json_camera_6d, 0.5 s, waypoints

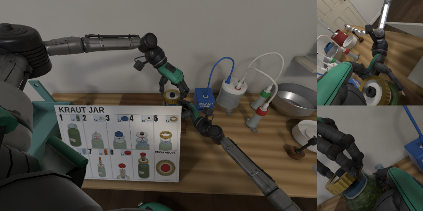R 65 17 628, -90 -3 44, 34 -69 64, 79, tips 16 4 124, 21 98 125, 4 98 125, -12 97 121, -27 94 107. L 56 -45 570, 3 68 73, -92 -27 29, 68, tips 16 -6 124, 23 -89 125, 6 -90 125, -10 -43 56, -22 -42 51. Base. Head 30 42. Camera 574, -4 -69 -72
{"right": {"position": [0.065, 0.017, 0.628], "rotation": [-0.287, -0.721, -0.630, 0.339, -0.692, 0.637], "gripper": 0.079, "thumb": [0.016, 0.004, 0.124], "index": [0.021, 0.098, 0.125], "middle": [0.004, 0.098, 0.125], "ring": [-0.012, 0.097, 0.121], "little": [-0.027, 0.094, 0.107]}, "left": {"position": [0.056, -0.045, 0.570], "rotation": [-0.392, 0.685, -0.615, -0.919, -0.267, 0.289], "gripper": 0.068, "thumb": [0.016, -0.006, 0.124], "index": [0.023, -0.089, 0.125], "middle": [0.006, -0.090, 0.125], "ring": [-0.010, -0.043, 0.056], "little": [-0.022, -0.042, 0.051]}, "base": [0.000, 0.000, 0.000], "head": [0.519, 0.741]}

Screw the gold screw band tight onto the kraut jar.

{"right": {"position": [0.066, 0.017, 0.628], "rotation": [-0.286, -0.722, -0.630, 0.337, -0.691, 0.639], "gripper": 0.064, "thumb": [0.017, 0.046, 0.116], "index": [0.021, 0.075, 0.126], "middle": [0.005, 0.085, 0.125], "ring": [-0.012, 0.090, 0.122], "little": [-0.027, 0.094, 0.108]}, "left": {"position": [0.056, -0.044, 0.572], "rotation": [-0.995, 0.087, -0.042, -0.092, -0.719, 0.689], "gripper": 0.053, "thumb": [0.017, -0.041, 0.118], "index": [0.022, -0.070, 0.123], "middle": [0.007, -0.072, 0.122], "ring": [-0.010, -0.044, 0.056], "little": [-0.022, -0.042, 0.051]}, "base": [0.000, 0.000, 0.000], "head": [0.519, 0.740]}
